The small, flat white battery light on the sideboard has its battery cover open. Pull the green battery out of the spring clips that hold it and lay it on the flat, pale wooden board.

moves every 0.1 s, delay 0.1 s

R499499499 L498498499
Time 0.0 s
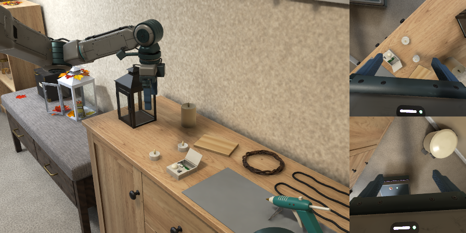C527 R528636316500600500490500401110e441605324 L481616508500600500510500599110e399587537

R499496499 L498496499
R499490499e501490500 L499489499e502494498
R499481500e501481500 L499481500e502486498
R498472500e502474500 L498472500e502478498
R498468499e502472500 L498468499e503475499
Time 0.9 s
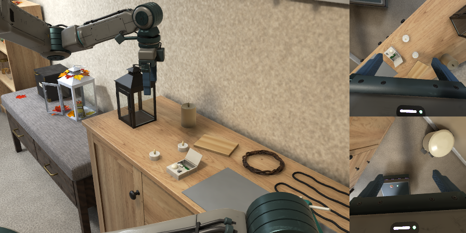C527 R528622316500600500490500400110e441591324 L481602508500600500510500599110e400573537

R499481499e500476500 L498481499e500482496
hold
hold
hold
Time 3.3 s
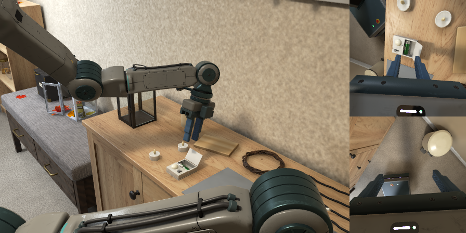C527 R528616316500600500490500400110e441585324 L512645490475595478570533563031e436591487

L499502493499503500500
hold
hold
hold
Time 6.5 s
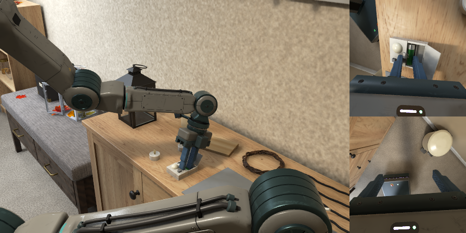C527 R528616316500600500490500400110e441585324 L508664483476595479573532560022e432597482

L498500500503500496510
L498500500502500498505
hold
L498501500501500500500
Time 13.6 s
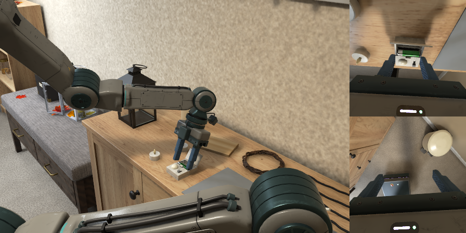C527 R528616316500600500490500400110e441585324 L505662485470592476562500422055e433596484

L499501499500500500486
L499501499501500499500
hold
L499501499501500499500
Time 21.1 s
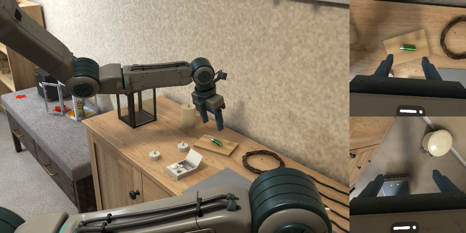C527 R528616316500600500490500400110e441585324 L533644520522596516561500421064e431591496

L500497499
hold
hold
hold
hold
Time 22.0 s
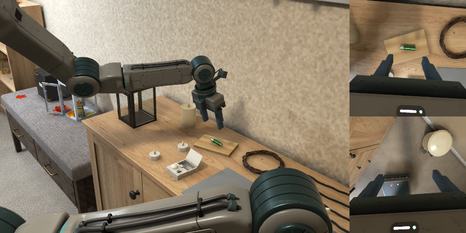C527 R528616316500600500490500400110e441585324 L533644520521596516562500421064e431591496

hold
hold
hold
hold
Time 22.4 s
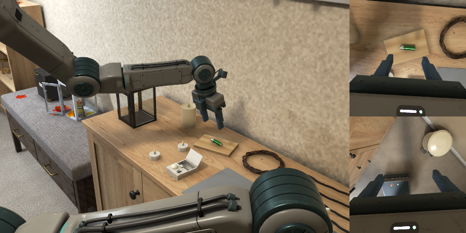C527 R528616316500600500490500400110e441585324 L533644520521596516562500421064e431591496

done
